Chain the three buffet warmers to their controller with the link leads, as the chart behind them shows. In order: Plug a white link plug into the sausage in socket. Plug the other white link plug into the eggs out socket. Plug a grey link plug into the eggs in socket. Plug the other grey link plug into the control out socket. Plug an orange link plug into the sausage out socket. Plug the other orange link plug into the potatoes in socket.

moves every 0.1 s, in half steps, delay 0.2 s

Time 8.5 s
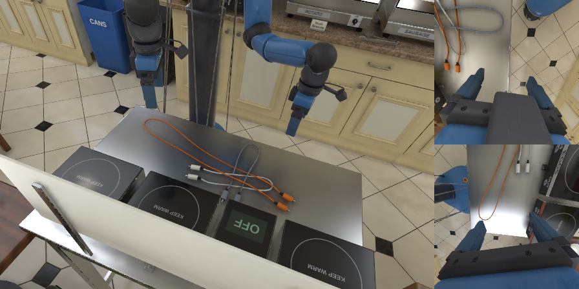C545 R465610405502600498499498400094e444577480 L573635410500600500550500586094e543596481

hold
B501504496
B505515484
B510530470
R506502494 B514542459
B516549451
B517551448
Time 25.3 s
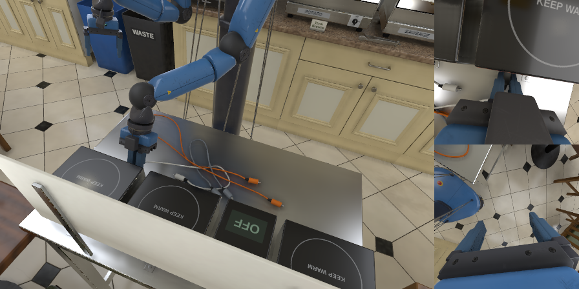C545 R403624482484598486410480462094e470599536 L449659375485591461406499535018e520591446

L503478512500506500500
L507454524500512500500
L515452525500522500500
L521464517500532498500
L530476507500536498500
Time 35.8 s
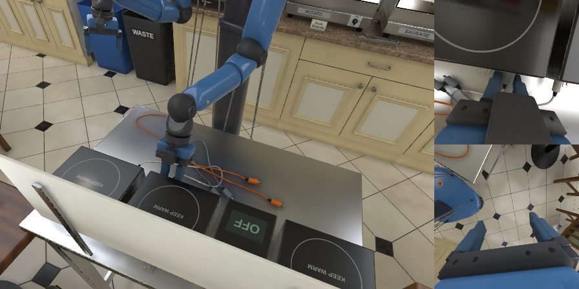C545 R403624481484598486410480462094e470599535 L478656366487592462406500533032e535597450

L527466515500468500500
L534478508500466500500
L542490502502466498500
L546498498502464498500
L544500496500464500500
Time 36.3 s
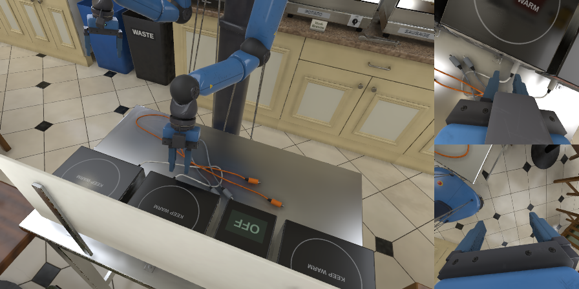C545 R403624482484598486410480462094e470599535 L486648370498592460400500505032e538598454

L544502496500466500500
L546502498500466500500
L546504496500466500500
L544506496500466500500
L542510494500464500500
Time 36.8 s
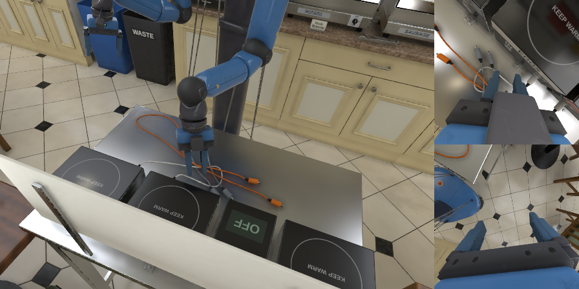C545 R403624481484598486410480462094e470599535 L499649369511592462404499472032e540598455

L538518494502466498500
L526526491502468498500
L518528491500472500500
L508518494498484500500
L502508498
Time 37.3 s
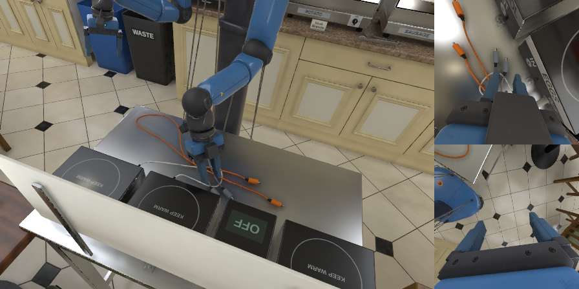C545 R403624481484598486410480462094e470599535 L508655366522592468418500443032e539597452

L500502500500500500500
hold
hold
L500502498500500500493
L504522492
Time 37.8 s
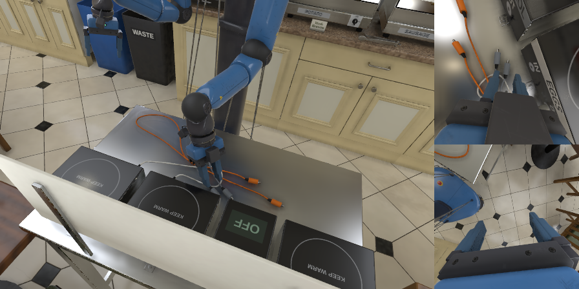C545 R403624481484598486410480462094e470599535 L508656366523592468419500441032e539597451

L509540484500498500500
L511540484
L509532488
L504518494
L500506498
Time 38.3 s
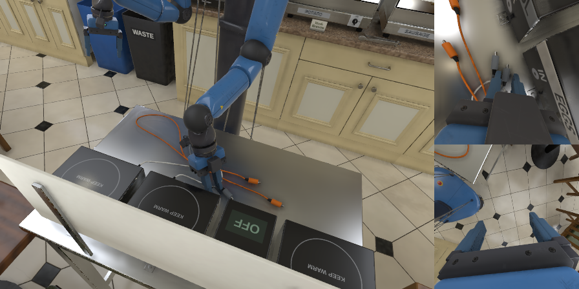C545 R403624481484598486410480462094e470599535 L510664363524592469420500440025e538596448

L500502500
L500500500
hold
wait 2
L500500500500500500475
hold
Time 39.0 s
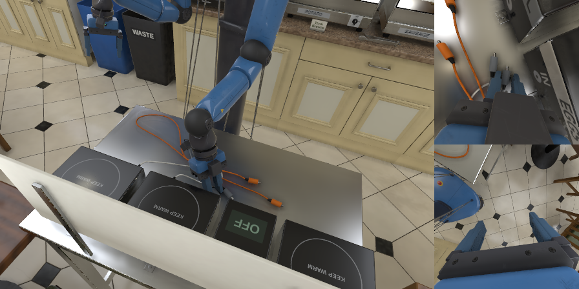C545 R403624481484598486410480462094e470599535 L510665362523592469420500441025e537596448

hold
hold
hold
hold
L500496502
L502484508500508500500
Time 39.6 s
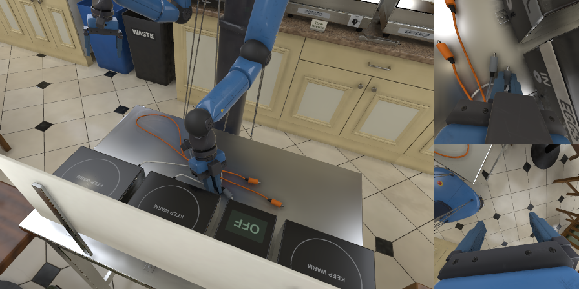C545 R403624481484598486410480462094e470599535 L510665362523592468420500441014e537596448

L501474514500518500500
L501476512500526500500
L500480508500532500500
L500484508500534500500
L500486508500534500500
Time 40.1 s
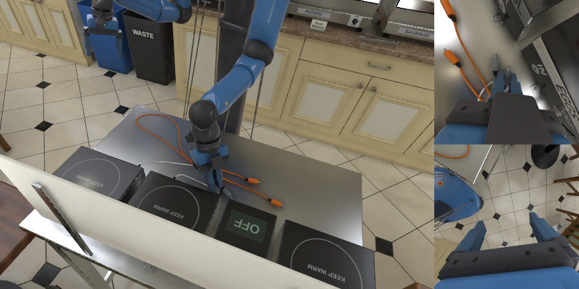C545 R403624481484598486410480462094e470599535 L510660365517592465410500457014e541598454

L500484506500534500500
L498484506500536500500
L498484508500536500500
L498486508500534500500
L492492502500534500500
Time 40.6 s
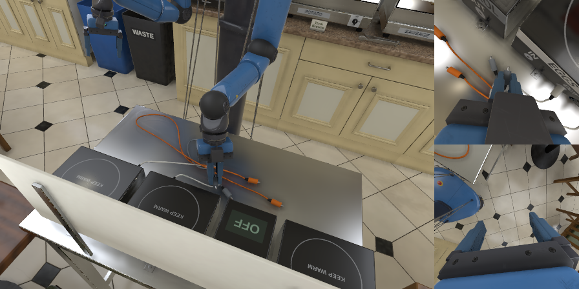C545 R403624481484598486410480462094e470599535 L510656367504592461401500490014e546599460

L488502497500534500500
L488508493500534500500
L488512491500534500500
L488514491500532500500
L490514492500526500500
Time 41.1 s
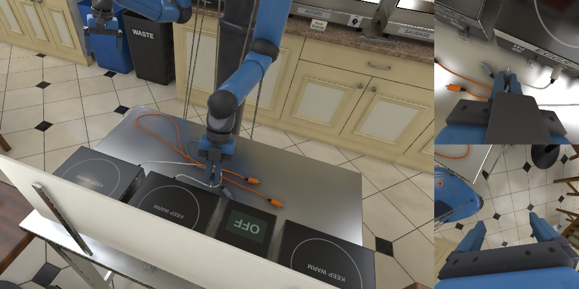C545 R403624481484598486410480462094e470599535 L507657366491592462403500523014e546599461

L494508496500516500500
L498502498
hold
L500500500
hold
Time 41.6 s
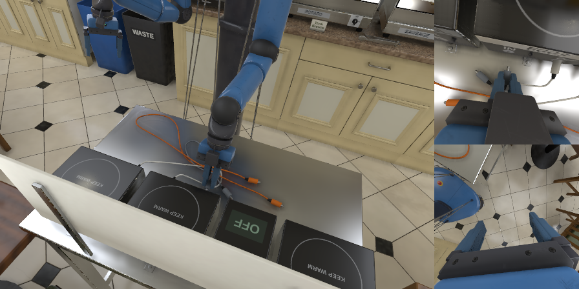C545 R403624481484598486410480462094e470599535 L505659365486592463406500535014e546599459

hold
L499500482
L498500466
L496500466
L491500472
L491498476
L491498478
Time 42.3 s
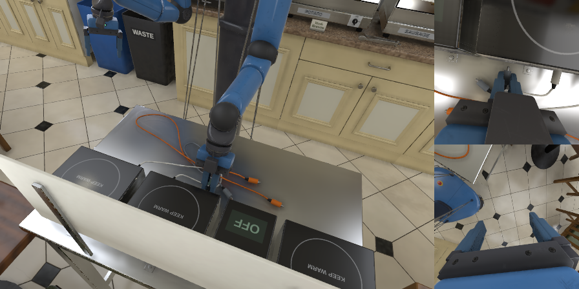C545 R403624481484598486410480462094e470599535 L504659358486592463406500535014e543598453

L491500476
L489500473
L491500474
L493500482
L498500494
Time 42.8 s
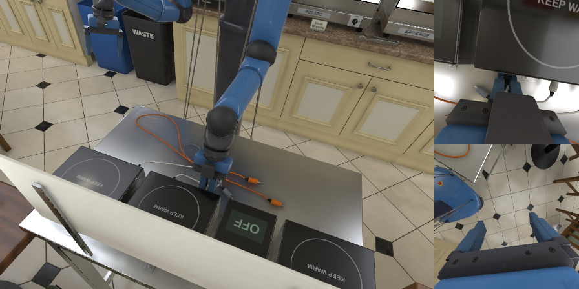C545 R404624482484598486410479462094e470599536 L503659355487593465406500535014e542597448

L502500504
L502500506
hold
hold
L502500504500500500517
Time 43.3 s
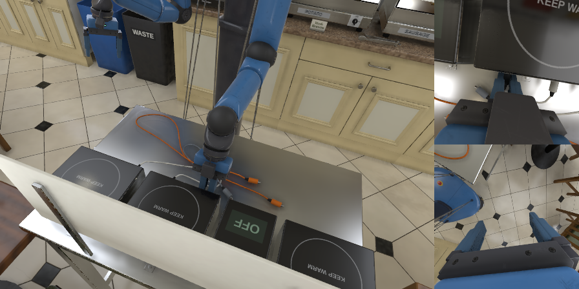C545 R403624481484598487410480462094e470599535 L503659355486592463406500535014e542598450

hold
hold
L502498506
hold
hold
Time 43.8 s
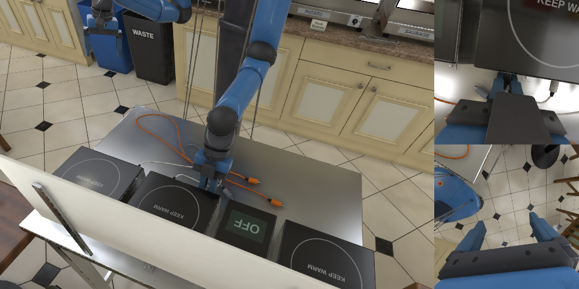C545 R403624481484598486410480462094e470599535 L503659356486592463406500535031e543598451

L500496502
L504480510500494500500
L507462516500486500500
L509462516500476500500
L511474515500470500500
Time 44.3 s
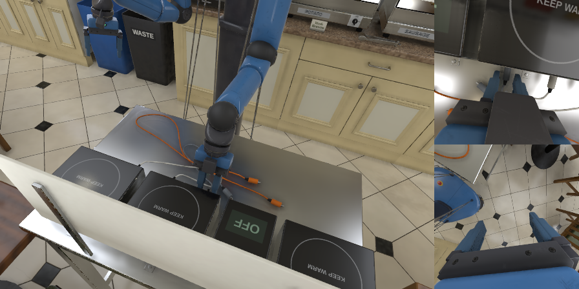C545 R403624481484598486410480462094e470599535 L504654358488592462405500530031e543598453

L511480515500466500500
L513482515500464500500
L517488517500466500500
L519494519500466500500
L519498519500466500500
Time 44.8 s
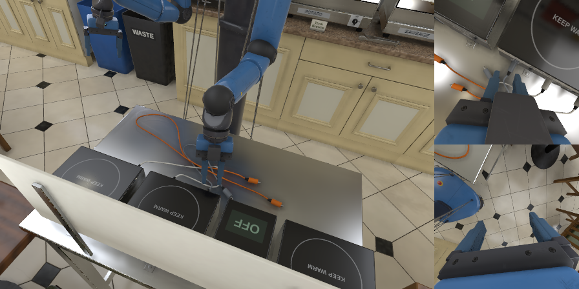C545 R403624481484598486410480462094e470599535 L508649362500592460400500499031e544599456

L521502517500466500500
L521506517500466500500
L521510515500464500500
L520516509500464500500
L516520503500466500500
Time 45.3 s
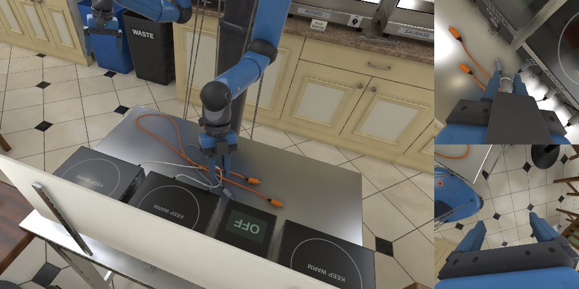C545 R403624481484598486410480462094e470599535 L514650367513592463406500465031e545599459

L512522497500468500500
L510522494500472500500
L506516496500482500500
L502508498
hold
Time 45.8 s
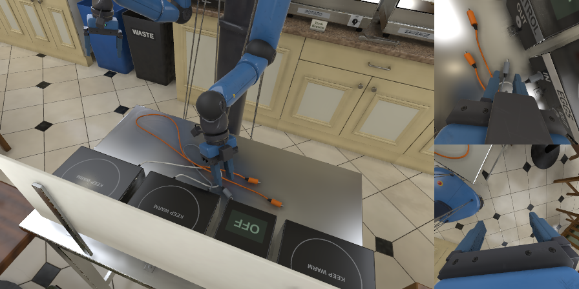C545 R403624481484598486410480462094e470599535 L517656367523592468419500441031e543598455

hold
L506522492
L513544483500498500500
L513542483
L509532488
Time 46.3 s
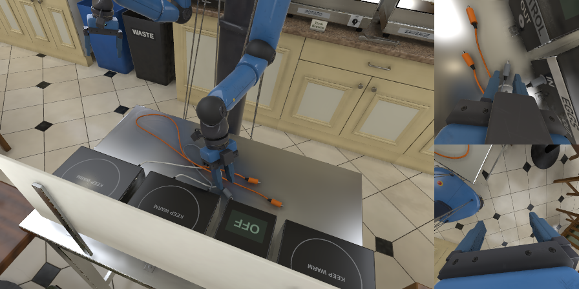C545 R403624482484598486410480462094e470599535 L518661365523592468420500440031e542598453

L504518492
L502506496
hold
hold
hold
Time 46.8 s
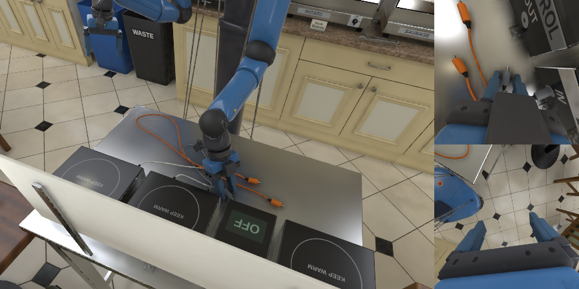C545 R403624481484598486410480462094e470599535 L520665363523592468420500440031e542598452

hold
L500500500500500500468
hold
hold
hold
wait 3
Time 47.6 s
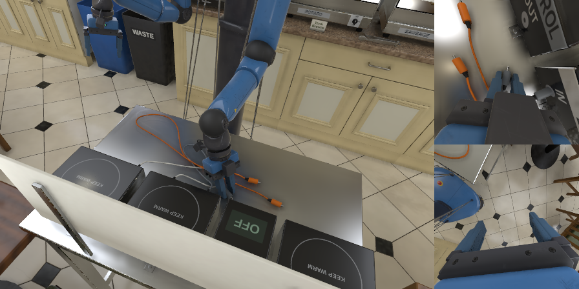C545 R403624481484598486410480462094e470599535 L520665363523592468420499440015e542598452

hold
L502488500500506500500
L506468500500514500500
L510458500500522498500
L514458499500528498500
L518466497500532500500
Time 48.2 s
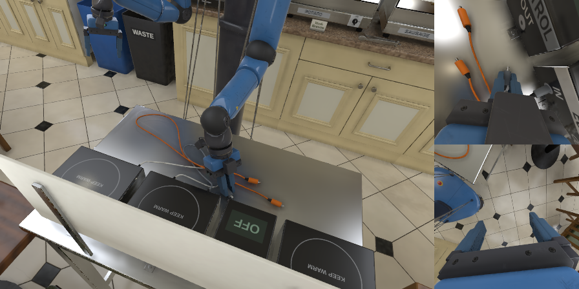C545 R403624481484598486410480462094e470599535 L520661362521592466416499447014e543598454

L524474495500536500500
L530484493500536500500
L534492494500534500500
L536496494500534500500
L538500494500534498500
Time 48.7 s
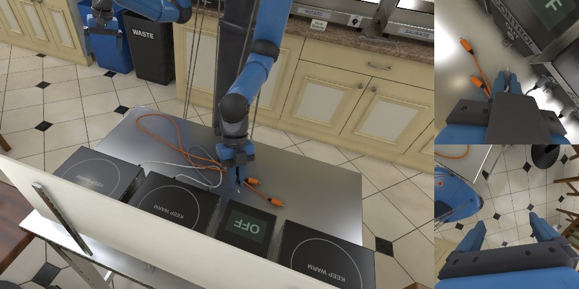C545 R403624481484598486410480462094e470599535 L527654361509592461403500476014e548599460

L536504492500534498500
L535504490500536500500
L531508487500536500500
L523514481500534500500
L507518476500532500500
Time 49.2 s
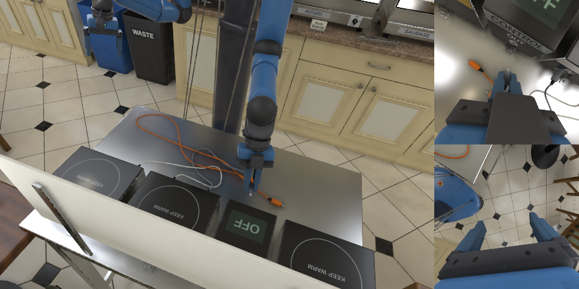C545 R403624481484598486410480462094e470599535 L536654359497592461400500507014e550600461

L491518476500530498500
L487514479500520498500
L492508490500508500500
hold
hold
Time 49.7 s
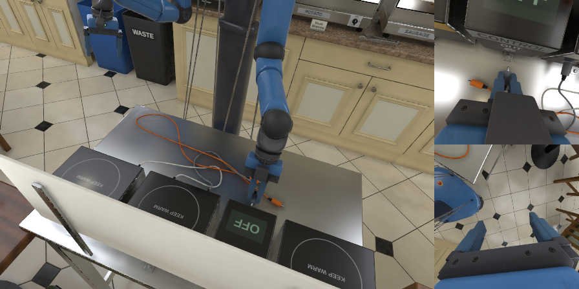C545 R403624481484598486410480462094e470599535 L537659353487592463406500535014e550599454

hold
hold
L499500482
L496500466500502500500
L494498466
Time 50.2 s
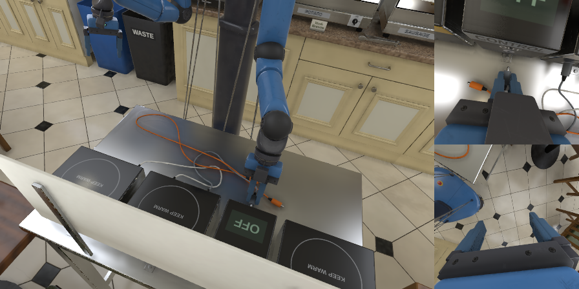C545 R403624481484598486410480462094e470599535 L537659353486592463406500535014e550598453

L491498474
L491498476
L491498476
L491500478
L491500474
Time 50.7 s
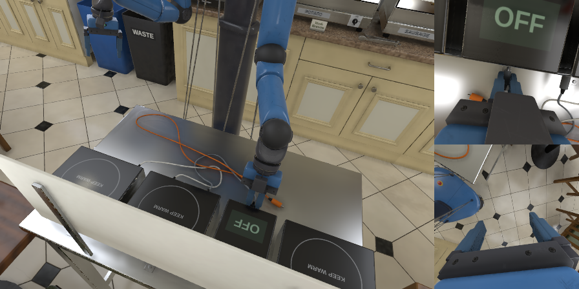C545 R403624481484598486410480462094e470599535 L535659345486592463406500535014e549596445

L491500476
L493500480
L498500494
L504500506
hold
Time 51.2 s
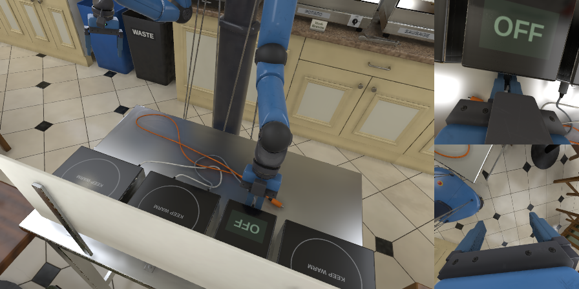C545 R404624482484598486410479462094e470599535 L534659343487592464406500535014e549596443

L502498506
hold
hold
L500498502500500500500
hold
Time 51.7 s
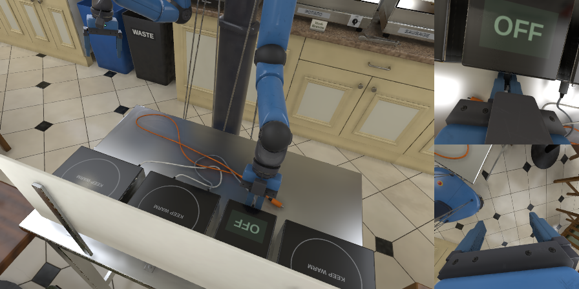C545 R403624481484598486410480462094e470599535 L534659343486592463406500535014e549596445

hold
hold
L500498502
hold
hold
hold
L500498500
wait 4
L500498500500500500517
hold
hold
hold
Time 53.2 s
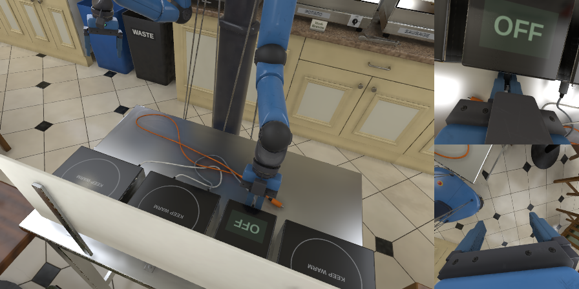C545 R403624481484598486410480462094e470599535 L534659343486592463406500535014e549596444

L500500502
hold
L504492506500496500500
L507470518500490500500
L511460523500482500500
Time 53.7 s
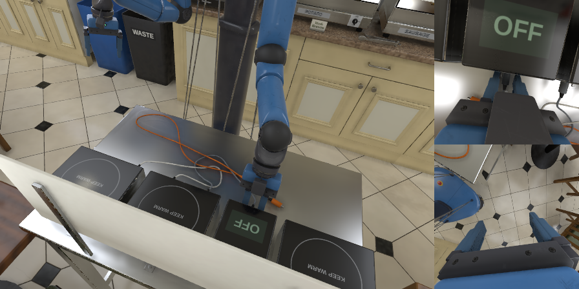C545 R403624481484598486410480462094e470599535 L534659343486592463406500535031e549596444

L509468518498474502500
L509478514498468502500
L511484515500464500500
L513486513498464500500
L515490515498464500500
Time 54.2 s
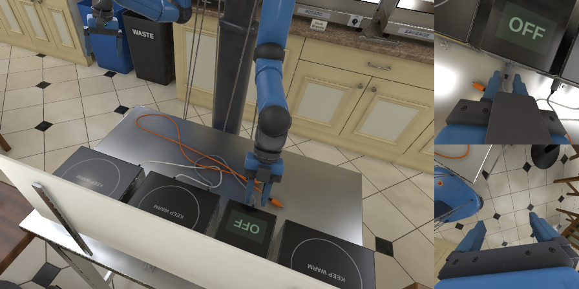C545 R403624482484598486410480462094e470599535 L537651348493591460401500516031e549598451

L517494519498464500500
L517496519498464500500
L519498519500466500500
L519500519500466500500
L519504519498464498500
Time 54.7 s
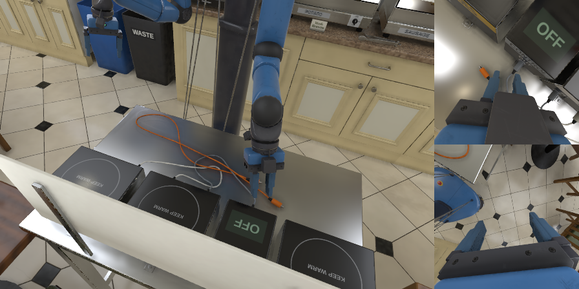C545 R403624481484598486410480462094e470599535 L542648353509591459403500477031e549599456

L519506517498464498500
L519508517498464500500
L519510517500464500500
L519512513500466498500
L518514507498466498500
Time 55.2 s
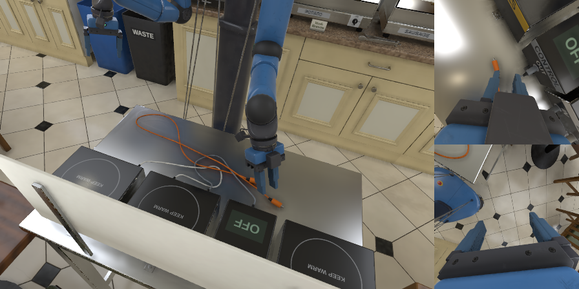C545 R403624481484598486410480462094e470599535 L547650357522590462414499449031e549599458

L514518503498466498500
L512520499500466498500
L510518496500474500500
L506512498500488500500
hold
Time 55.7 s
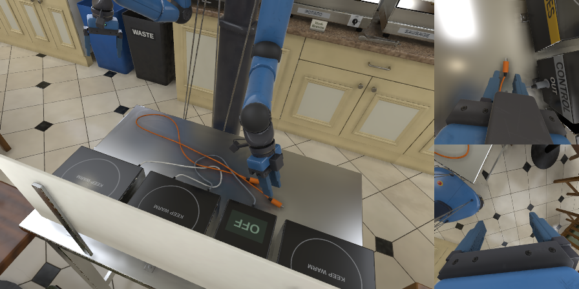C545 R403624481484598486410480462094e470599535 L551654359535589471436500423031e547599454

hold
hold
hold
L508522492
L519544487500498500500
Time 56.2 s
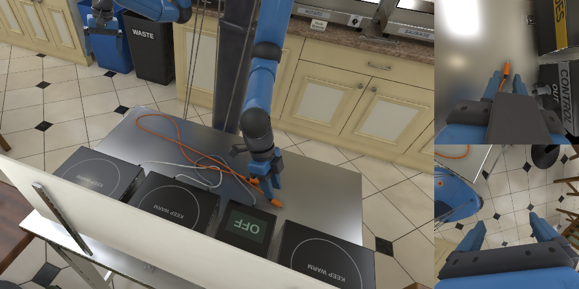C545 R403624481484598486410480462094e470599535 L552656359536589473440500420031e547598453

L519542487
L515530489
L508516494
L502506498
hold
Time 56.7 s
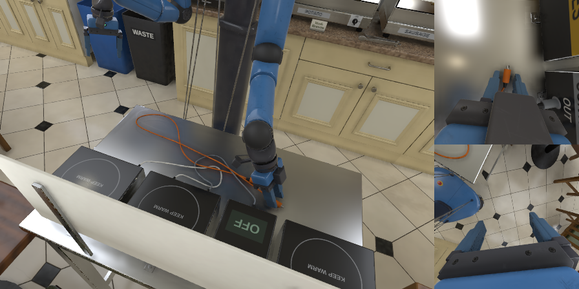C545 R403624481484598486410480462094e470599535 L556665356537589474441500419031e547597449

L500500500
hold
hold
L500500502500500500468
hold
L500498500
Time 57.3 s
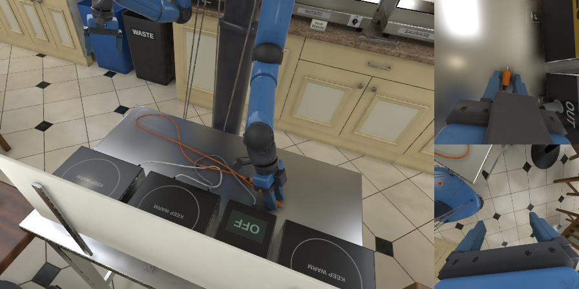C545 R403624481484598486410480462094e470599535 L556665356536589474441500419031e547597449

hold
hold
hold
L500494500
L494466502500506500500
L486436505500512500500
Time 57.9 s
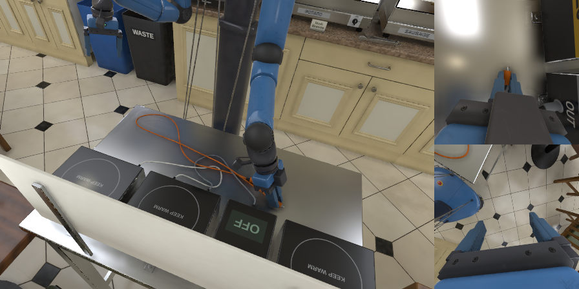C545 R403624481484598486410480462094e470599535 L556665356536589474441500419014e547597449

L465424514500520500500
L443428523500524500500
L421450530500526500500
L406472536500528500500
L402486538500528500500
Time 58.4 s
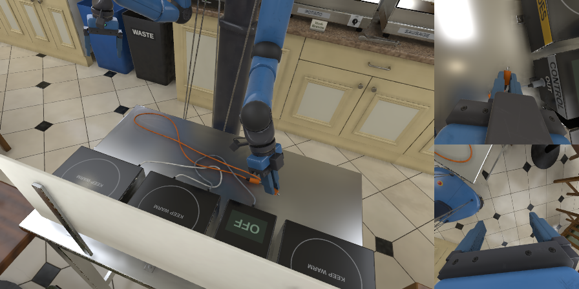C545 R403624481484598486410480462094e470599535 L548650359532589468430500428014e547599455

L400492539502526500500
L398494537502526500500
L398496539500528502500
L398498539500528502500
L396500537502528502500
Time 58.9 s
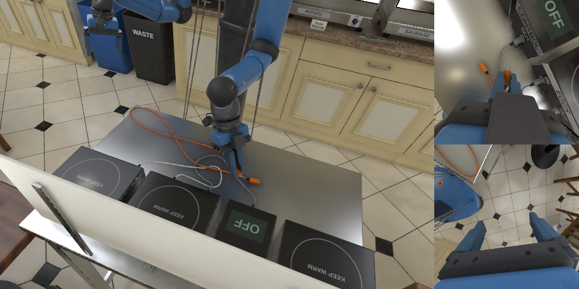C545 R403624481484598486410480462094e470599535 L519645370523589461413501451014e546599462

L396504535502528500500
L396508535500528500500
L394512535500526502500
L396514533502526502500
L396514533502528502500
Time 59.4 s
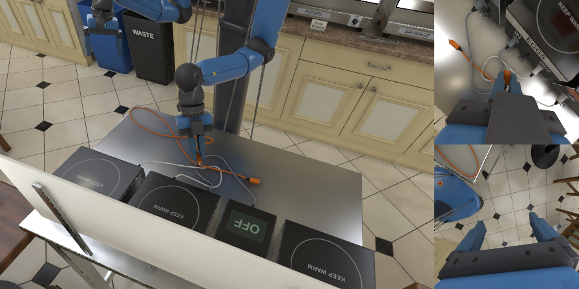C545 R403624481484598486410480462094e470599535 L494645379513589456404501473014e542599461

L396514533500528502500
L396514533500528500500
L396514533500528500500
L396514533500528502500
L398514533502526502500
